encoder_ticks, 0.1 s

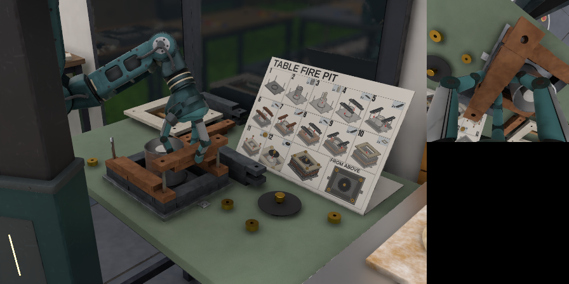R joints 63 -10 126 -34 -93 -129, 144 -262 127, 0 0 -100, 55 84 0, 42, tips 0 -34 152, 24 14 151, -24 14 151. Torso joints 833. Base. Camera -743 -546 603, 87 22 -44, 24 -97 -2
2766,1936,3478,1662,995,586,42,0,-34,152,24,14,151,-24,14,151,833,0,0,2048

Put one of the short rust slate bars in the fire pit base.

2765,1934,3471,1661,1003,592,27,0,-17,147,21,3,149,-19,3,148,833,0,0,2048
